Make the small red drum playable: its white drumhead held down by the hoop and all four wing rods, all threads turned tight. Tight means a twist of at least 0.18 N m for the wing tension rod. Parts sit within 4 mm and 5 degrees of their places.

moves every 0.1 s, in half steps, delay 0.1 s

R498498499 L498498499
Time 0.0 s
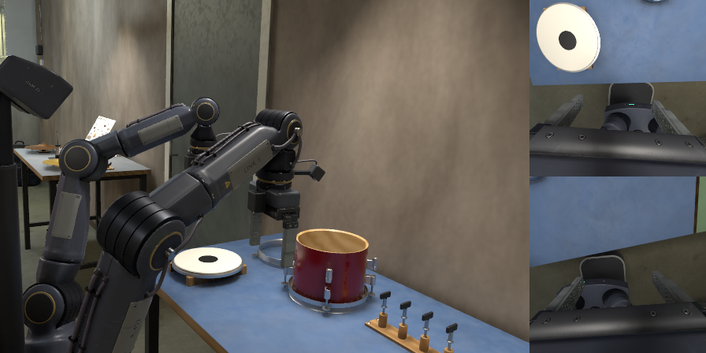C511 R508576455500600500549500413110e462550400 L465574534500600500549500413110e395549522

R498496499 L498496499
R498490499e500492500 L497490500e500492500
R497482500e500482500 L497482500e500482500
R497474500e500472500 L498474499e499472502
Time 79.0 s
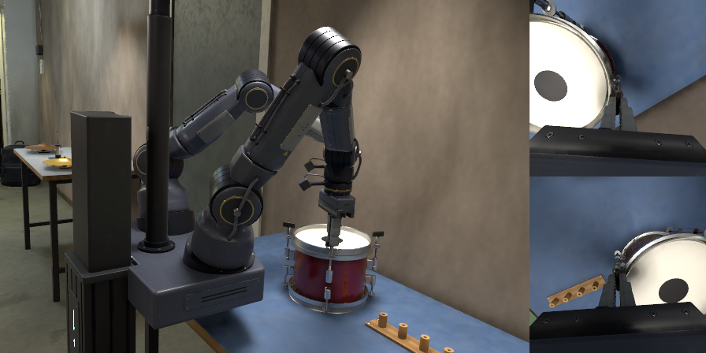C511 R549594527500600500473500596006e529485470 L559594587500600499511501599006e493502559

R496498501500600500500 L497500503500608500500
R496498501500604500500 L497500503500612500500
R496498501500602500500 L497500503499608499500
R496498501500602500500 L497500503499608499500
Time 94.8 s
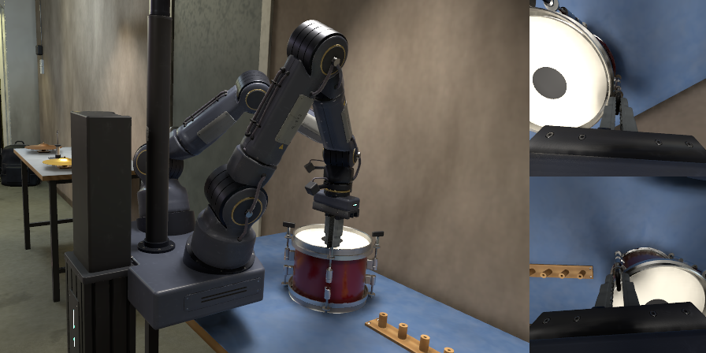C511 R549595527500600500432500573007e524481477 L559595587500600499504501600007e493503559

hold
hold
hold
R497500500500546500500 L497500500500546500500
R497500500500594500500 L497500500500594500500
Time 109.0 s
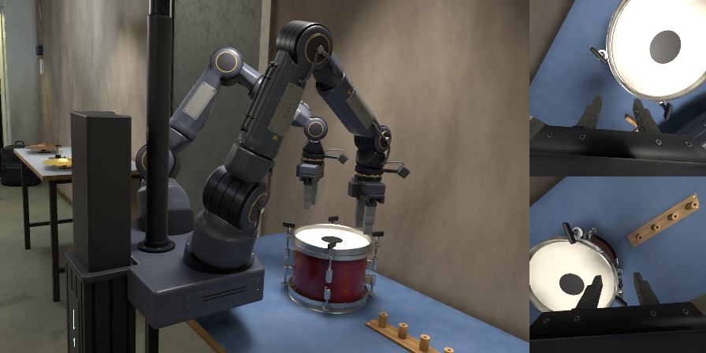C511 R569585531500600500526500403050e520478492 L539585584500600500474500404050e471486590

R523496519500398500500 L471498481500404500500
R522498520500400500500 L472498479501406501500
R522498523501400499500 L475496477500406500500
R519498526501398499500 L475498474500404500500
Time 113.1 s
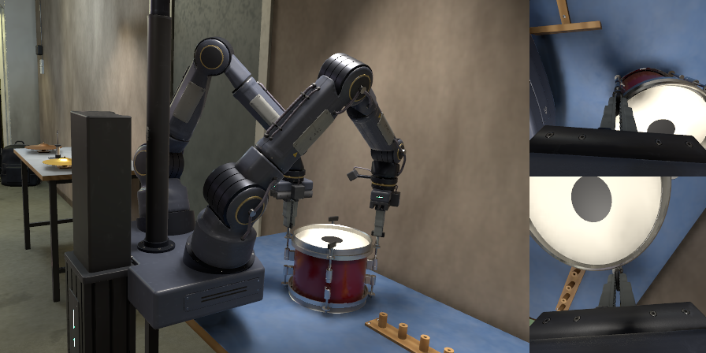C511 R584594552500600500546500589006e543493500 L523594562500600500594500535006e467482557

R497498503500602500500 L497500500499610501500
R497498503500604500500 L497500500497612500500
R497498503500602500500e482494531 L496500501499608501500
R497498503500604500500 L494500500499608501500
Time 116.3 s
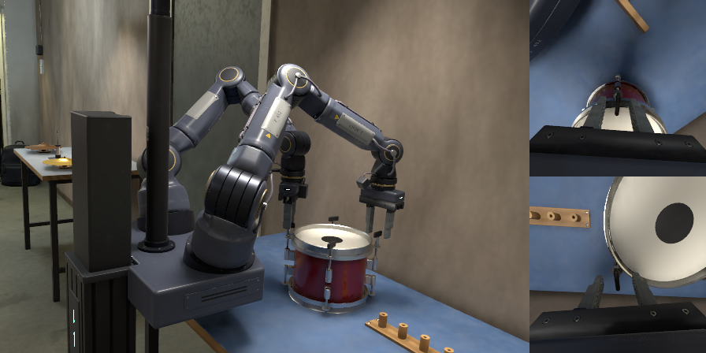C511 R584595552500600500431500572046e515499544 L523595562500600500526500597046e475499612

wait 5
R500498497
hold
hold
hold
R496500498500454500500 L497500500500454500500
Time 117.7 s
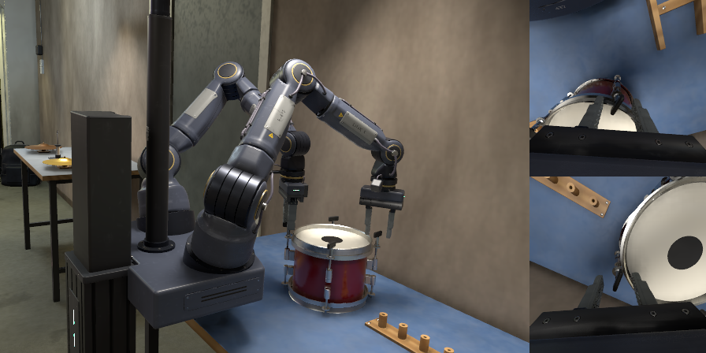C511 R584595552500600500401500516046e519494536 L523595562500600499462501593046e473494606

R499498499500388500500 L499498499501388501500
R499498499500388500500 L499498499501388499500
R499498499500390500500 L497500500501390499500
R497498500500388500500 L497500500500388500500
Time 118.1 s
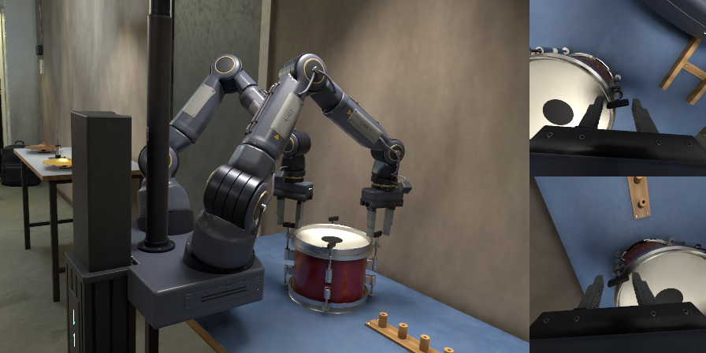C511 R584595552500600500416500446046e523491529 L523595562500600500410500544046e472491600

R497498500500390500500 L499498499500388500500
R497498500500388500500e522498471 L499498499500388500500
R499498499501388501500 L497498500500388500500
R499498499500388500500 L497498500500388500500
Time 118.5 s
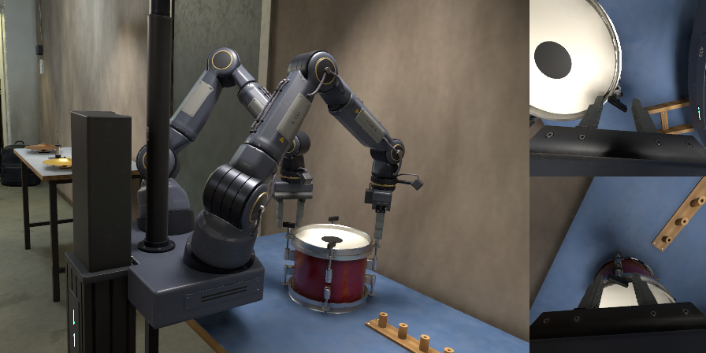C511 R584595552500600500484500401046e528490522 L523595562500600500407500463046e471487593

R499498499500390500500 L497498500501388501500
R497500500500390500500 L497500500501390501500
R497498500500388500500 L499500499501388499500
R497498500500388500500 L497500500501388499500
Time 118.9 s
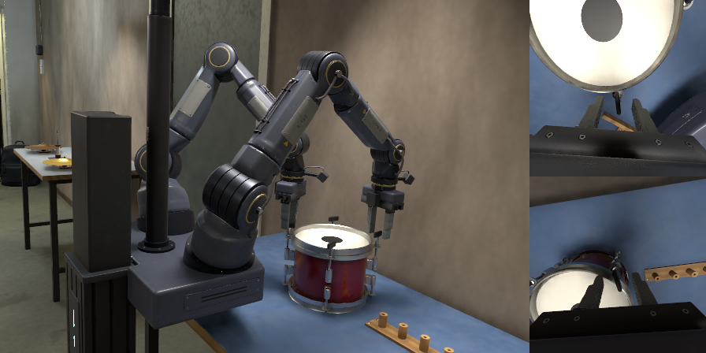C511 R584595552500600500563500422046e533490514 L523595562500600500466500406046e470484585

R497498500500390500500 L497498500500390500500
R499498499500390500500 L497498500500390500500
R497500500500388500500e518506481 L497498500500390500500
R497498500500388500500 L497500500500388500500
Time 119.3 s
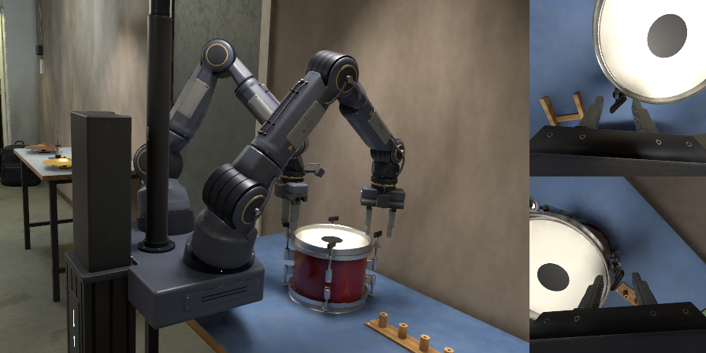C511 R584595552500600500600500495046e537490508 L523595562500600500547500412046e468482576

R497498500500388500500 L497500500500388500500
R499498499500390500500 L499498499501390499500
R497498500500390500500 L499498499501390499500
R497498500500390500500 L497500500500390500500
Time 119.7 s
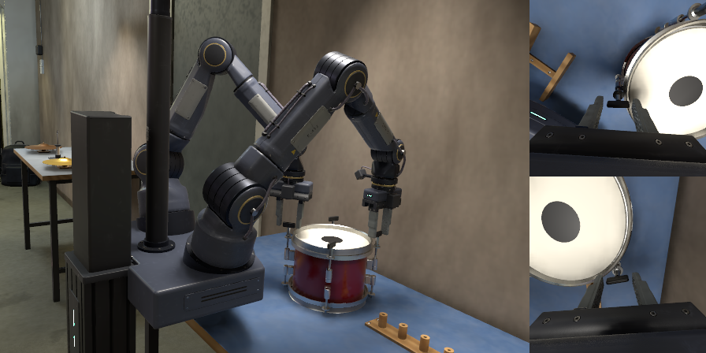C511 R584595552500600500570500571046e541492503 L523595562500600500597500477046e468481567

R499498501500388500500 L497500500500388500500
R499500501500390500500 L497498500500390500500
R497500500501390501460 L497498500500390500460
R496498501501390501460 L497498500500390500460
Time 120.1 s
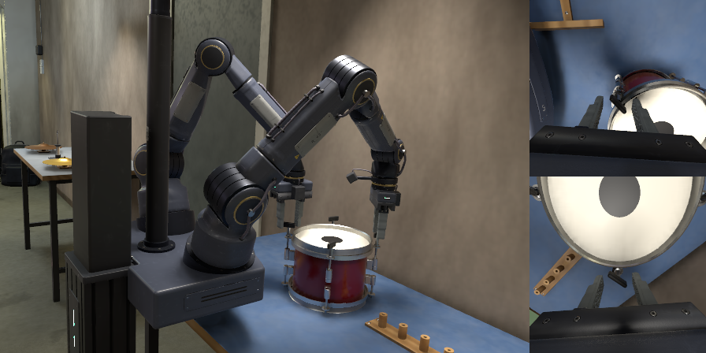C511 R584595552500600499494501600046e545494498 L523595562500600500582500557046e467482557

R497498500501396499460 L497498500503396500460
R497498500501436499461 L497500500501438499500
R497498500500474500500 L499500501500476500468
hold
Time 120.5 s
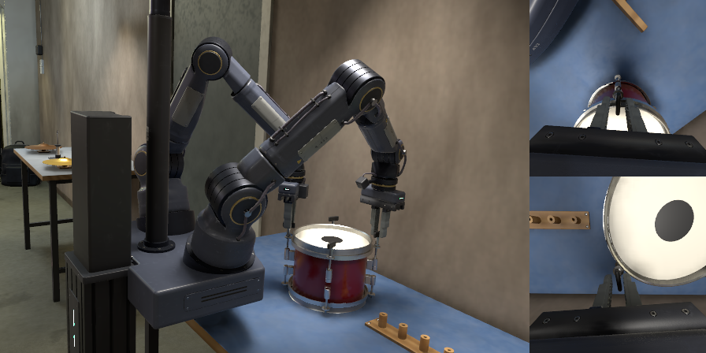C511 R584595552500600500432500573011e548497494 L523595561500600500527500596017e466484547

hold
hold
hold
R499498499500548500500 L497500500500546500500
R499498499500594500500e484486524 L497500500500594500500
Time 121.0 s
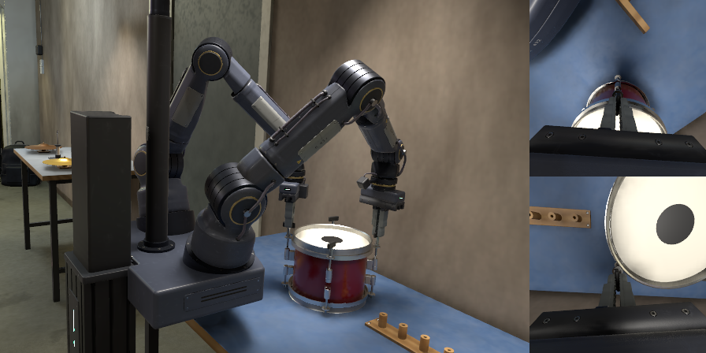C511 R584595552500600500430500572006e548497494 L523595562500600500526500597006e467484547

R499498499499612499500 L497500500500610500500
R499498499499614499500 L497500500499612501500
R499498499500612500500 L497500500499610501500
R499500499500610500500 L496500498499610501500
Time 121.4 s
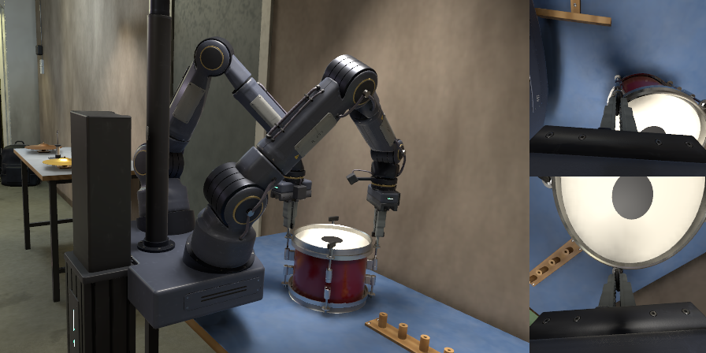C511 R584595552500600500500500600006e544494498 L523595562500600500586500552006e467482557

R500500500500610500500 L496500498499610501500
R500500500500612500500 L496500498499610501500
R500500500500612500500 L496500498499610501500
R500500500500612500500 L496500498499612501500
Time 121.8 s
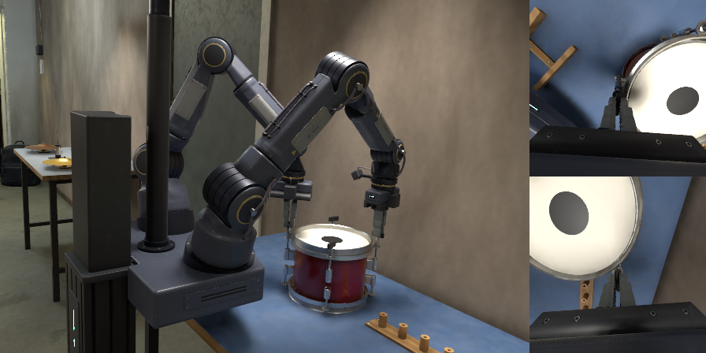C511 R584595552500600500573500568006e541492503 L524595562500600500596500472006e468481567

R500500500500614500500 L496500498499614501500
R500500500500612500500 L494500500499612501500
R500500500500612500500 L494500500499612501500
R500500500499612499500e478498538 L494500500500612503500
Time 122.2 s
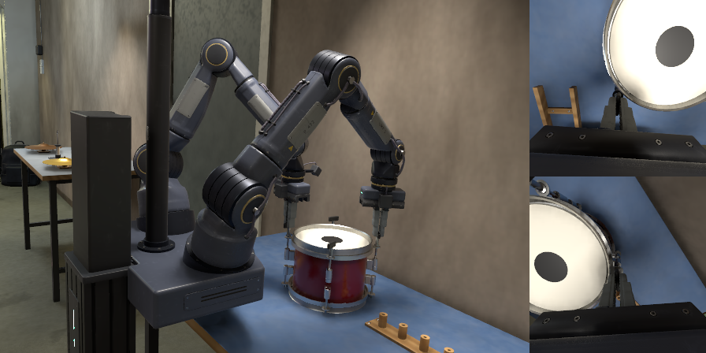C511 R584595552500600500600500491006e537490508 L524595562501600500543500410006e469482577

R500500500499612499500 L494500500500610503500
R500500500500612500500 L494500500500612503500
R500500500500612500500 L494500500500612503500
R500500500499610499500 L496500501500610503500
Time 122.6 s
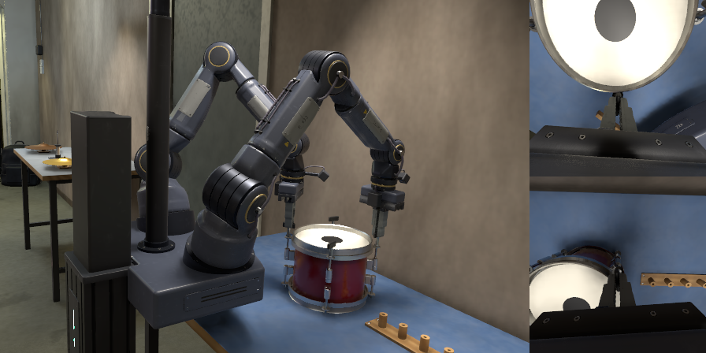C511 R584595552500600500559500419006e532489515 L524595562501600500461500408006e470484585

R500500500497614500500 L496500501501612501500
R500500500500614500500 L496500501501612501500
R500500500500612500500 L496500501501612501500
R500500500500612500500e476510545 L496500501501612501500
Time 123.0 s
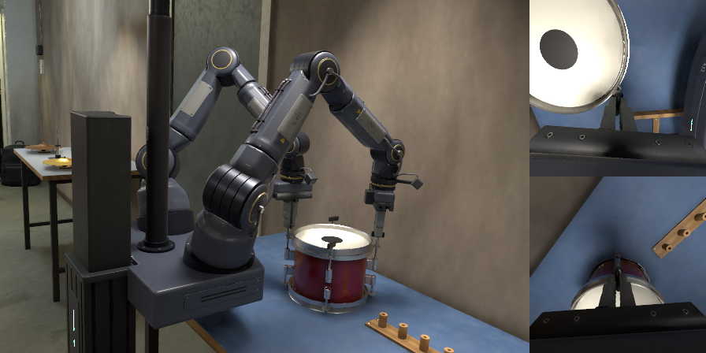C511 R584595552500600500480500402006e528490522 L524595562501600500406501466006e471487594

R500500500500610500500 L496500501501610501500
R500500500499610499500 L496500501500610500500
R500500500499610499500 L496500501500610500500
R500500500499610499500 L497500500501610501500
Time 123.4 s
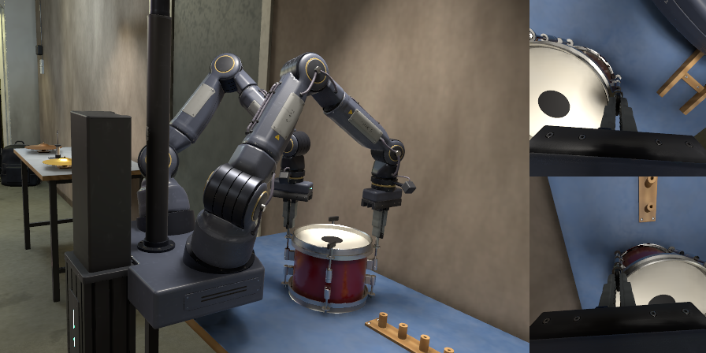C511 R584595552499600500414500450006e523492530 L523595562501600500412501548006e473491601

R500500500499612499500 L497500500500610500500
R499500499499614499500 L497500500500612500500
R499500499499610499500 L497500500500610500500
R499500499499604499540 L497500500500604500540
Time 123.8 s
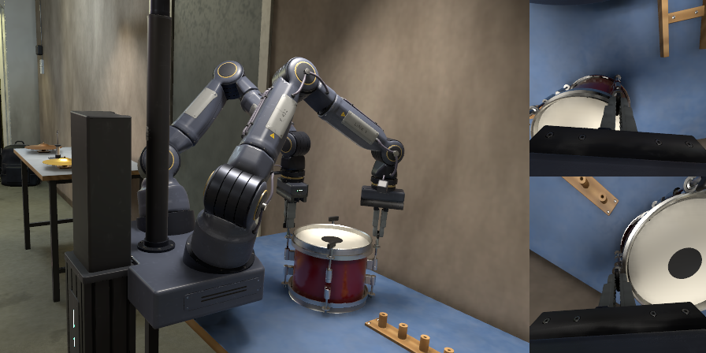C511 R584595552500600501405500530006e518495538 L523595562500600500476500597006e474496608

R500500500500566500500 L497500500500566500500
R500500500500524500500 L497500500500524500500
R499500499
hold
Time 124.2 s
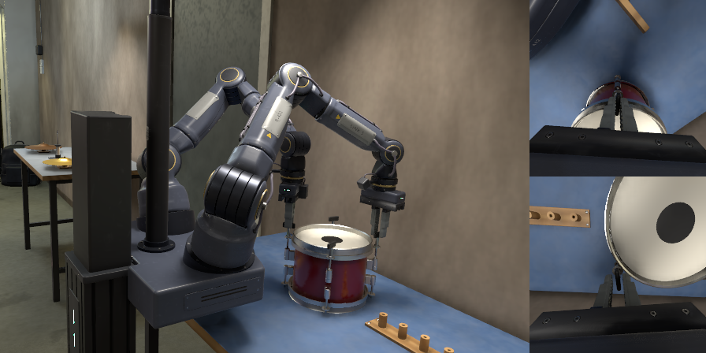C511 R584595552500600501431500572030e516498543 L523595562500600500526500597022e475500612

hold
L499500499500500500500
hold
hold
hold
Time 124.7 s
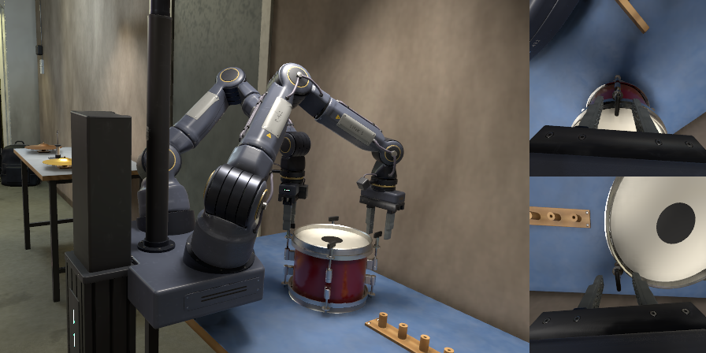C511 R584595552500600501431500572046e516498543 L523595562500600500526500597046e475500612

R497498500500454500500 L499498499500454500500
R497498500500408500500 L499498499500406500500
R500498497500388500500e519482468 L499498499500388500500
R499498499500388500500 L499498499500390500500
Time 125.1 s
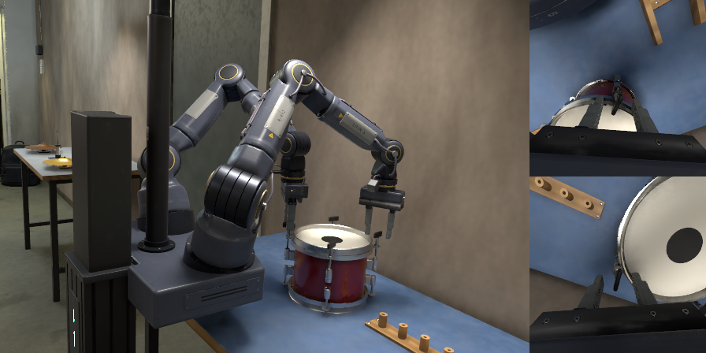C511 R584595552500600500407500536046e517496539 L523595562500600500482500598046e475498609

R499498499500388500500 L497498500501388499500
R499498499500390500500 L499498499501388499500
R499498499500388500500 L499498499500388500500
R497498500500388500500 L497500500500390500500
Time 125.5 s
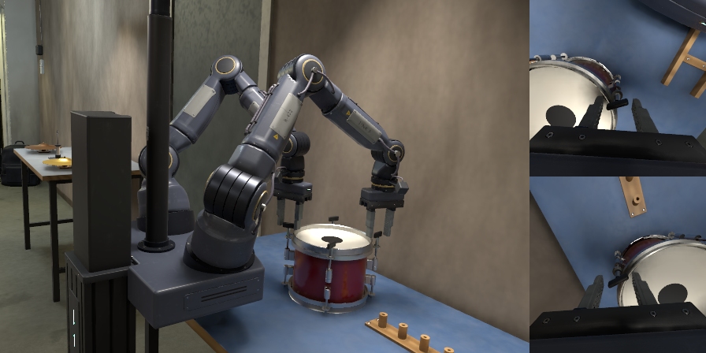C511 R584595552500600500411500454046e522492532 L523595562501600500415500552046e473492602

R497498500500390500500 L497500500500390500500
R499498499500390500500 L497498500500390500500
R499498499500390500500 L499498499501388501500
R497498500501390501500 L499498499501390501500
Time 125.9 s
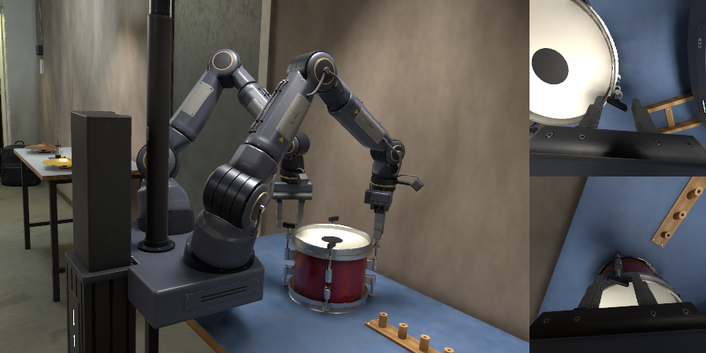C511 R584595552500600500475500403046e527490523 L523595562500600500404500472046e471488595

R497500500501390501500 L499498499500390500500
R499498499500390500500 L497498500501390499500
R497498500500388500500e518502475 L497500500501388499500
R497498500500390500500 L497500500500390500500
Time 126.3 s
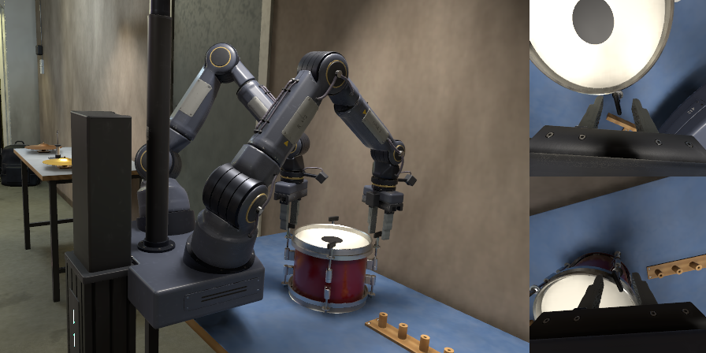C511 R584595552500600500554500416046e532490516 L523595562500600500456500410046e470484587

R497500500500388500500 L497498500500388500500
R499498499500390500500 L497498500500390500500
R499498499500388500500 L497500500500388500500
R497498500501388499500 L497500500500388500500
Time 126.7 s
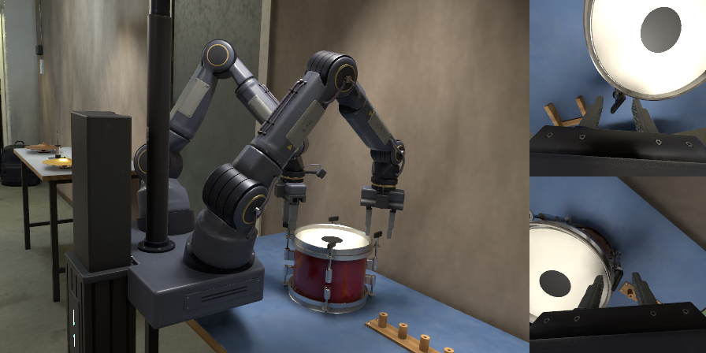C511 R584595552500600499600500496046e537491508 L523595562500600500548500412046e469482577

R497498500500390500500 L499498499500390500500
R497498500500388500500 L497498500500388500500
R497498500500388500500 L499498501503388500500
R497498500500388500500 L497500500503388500500
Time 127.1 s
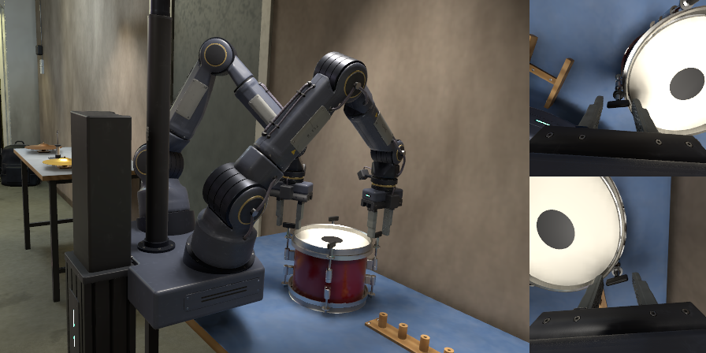C511 R584595552500600500577500563046e541492504 L523595562500600500594500467046e468481570

R497498500500390500500 L499500499500390500500
R497500500500390500500e515510483 L497498500500390500500
R497500500500388500500 L497498500501390499500
R497498500501386501460 L497500500501388499460
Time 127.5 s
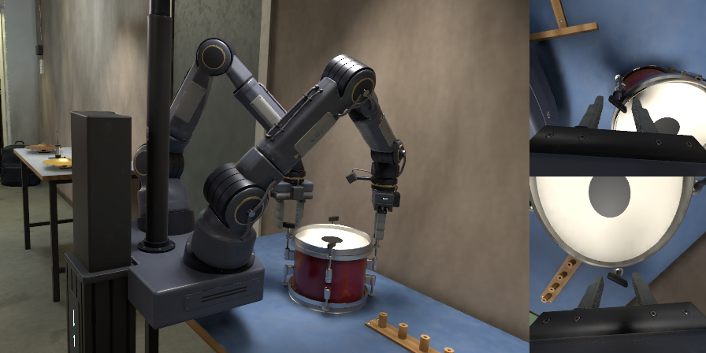C511 R584595552500600500505500600046e544494499 L523595562499600500588501548046e468482560

R497498500501390501460 L497500500500390500460
R499498501500398500460 L497498500500398500460
R497498500500434500500 L497498500501434499500
R497498500501476499460 L497498500501476499465
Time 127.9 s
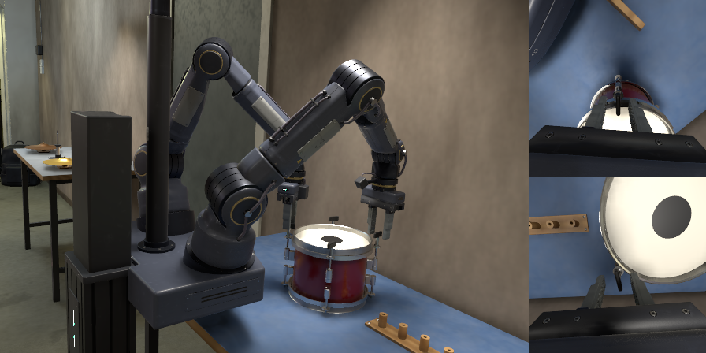C511 R584595552500600500432500573026e548497494 L523595562500600500527500596020e467484548

hold
L497500500
hold
hold
R499498499500548500500 L496500501500548500500
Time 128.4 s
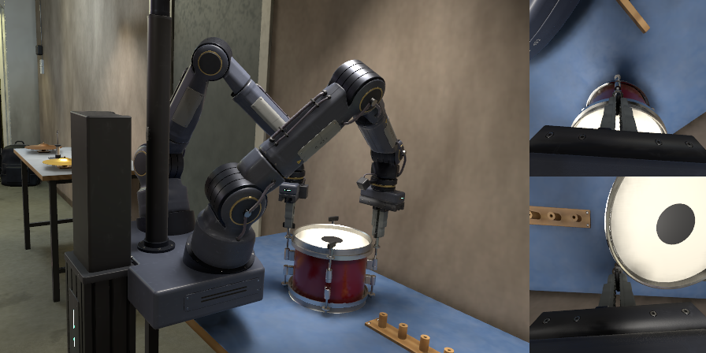C511 R584595552500600500430500572006e548497494 L523595562500600500525500597006e467484547

R499500499500594500500 L496500501499594501500
R499500499499614499500 L496500501499612501500
R499500499497612500500 L496500501499610501500
R499500499499614501500 L496500501499612501500
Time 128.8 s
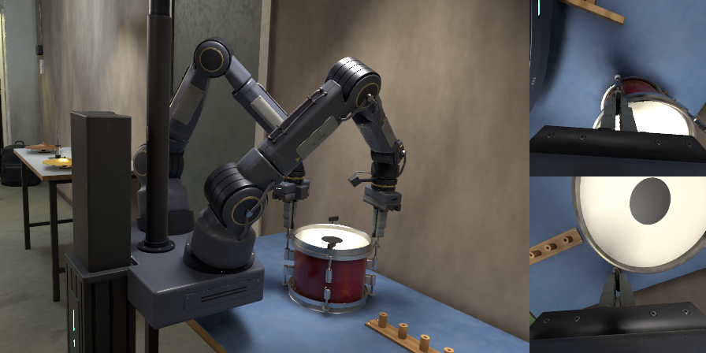C511 R584595552500600501478500597006e546495497 L523595562500600500572500569006e467482555

R499500499500612500500 L496500501500610500500
R499500499500612500500e481488529 L496500501500610500500
R499500499500612500500 L496500501499612501500
R500500500500612500500 L496500501499612501500
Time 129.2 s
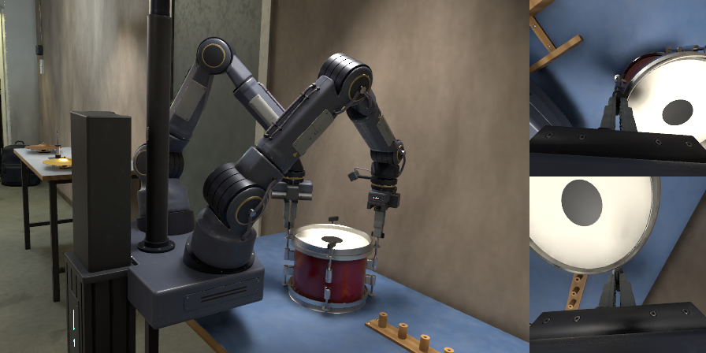C511 R584595552500600500566500575006e541492503 L524595562500600500598500483006e468481567

R500500500500614500500 L496500501499614501500
R500500500500612500500 L496500501499612501500
R500500500500614500500 L496500501500612503500
R500500500500612500500 L496500501500612503500
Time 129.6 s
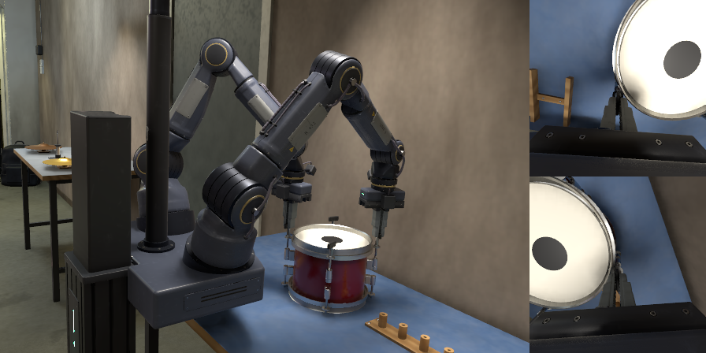C511 R584595552500600500599500512006e538491507 L524595562501600500561500421006e469482575

R500500500499612499500 L496500501499612501500
R500500500499612499500 L496500501499610501500
R500500500500612500500 L496500501501610501500
R500500500500612500500e479502539 L496500501501614501500
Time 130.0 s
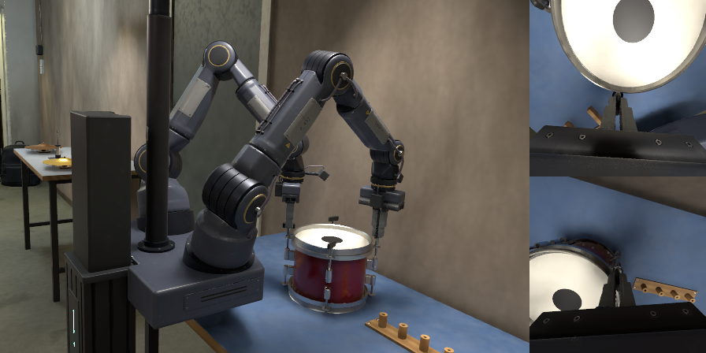C511 R584595552500600500575500434006e534490513 L524595562501600500483500402006e470483584

R500500500499612501500 L496500501501612501500
R500500500497610500500 L496500501501610501500
R500500500499612499500 L496502501500612503500
R500500500500610500500 L496502501500610503500
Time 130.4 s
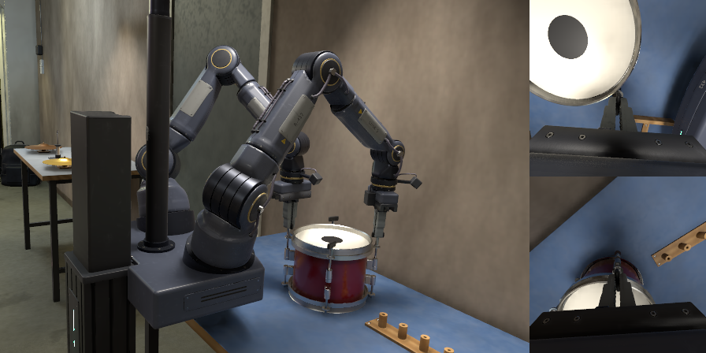C511 R584595552499600500500500400006e529490520 L524595562501600500414501448006e471486592

R500500500500612500500 L496502501500610500500
R500500500499612499500 L496502501500610500500
R500500500499614499500 L496502501500614500500
R500500500499610499500 L497502500500612500500
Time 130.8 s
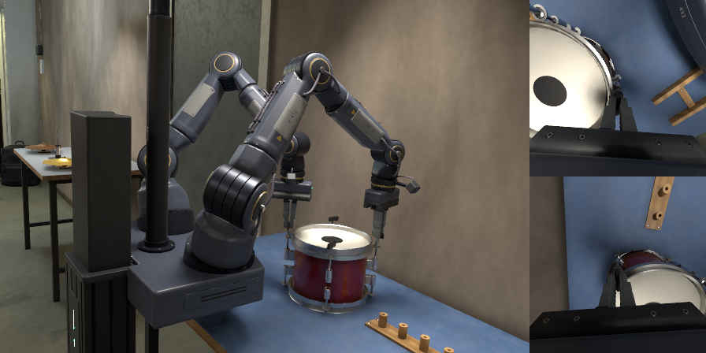C511 R584595552499600500426500433006e525491528 L523595562501600500404501528006e472490600

R500500500499610499500e475520546 L497502500500610500500
R500500500499610499500 L497502500500610500500
R499500499499612499500 L497502500500612500500
R499500499499614499500 L497502500500612500500
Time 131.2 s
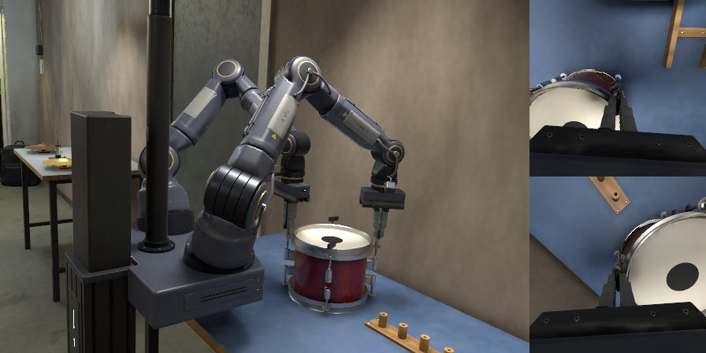C511 R584595552500600501400499509006e520494536 L523595562501600500456500590006e474495607

R499500499499604499540 L497502500500604500540
R499500499497564500500 L497502500500564500500
L497500500500522500500
R499500499500502500500
